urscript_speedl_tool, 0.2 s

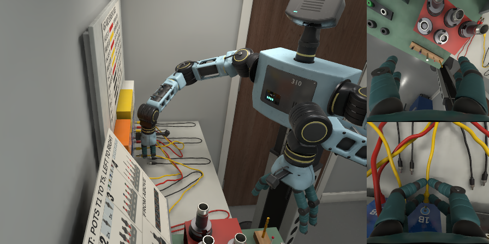R -118 735 986, -2 99 10, 22 10 -97, 0, tips 19 -9 130, 19 7 130, -19 8 129, -19 -15 130. L 257 471 459, 0 100 0, -60 0 80, 112, tips 19 66 131, 19 -66 131, -19 -66 131, -19 66 131. Base. Camera 1646, 3 49 87, 100 -5 0

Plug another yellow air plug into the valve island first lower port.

speedl(in_tool([-0.016, 0.001, -0.001, 0.00, 0.01, 0.09]), a=5) # right
rq_move(255) # right
set_thumb([0.000, 0.000, 0.000]) # right
set_index([0.000, 0.000, 0.000]) # right
set_middle([0.000, 0.000, 0.000]) # right
set_ring([0.000, 0.000, 0.000]) # right
speedl(in_tool([0.000, 0.000, 0.000, 0.00, 0.00, 0.00]), a=5) # left
rq_move(0) # left
set_thumb([0.000, 0.000, 0.000]) # left
set_index([0.000, 0.000, 0.000]) # left
set_middle([0.000, 0.000, 0.000]) # left
set_ring([0.000, 0.000, 0.000]) # left
set_base([0.000, 0.000, 0.00])
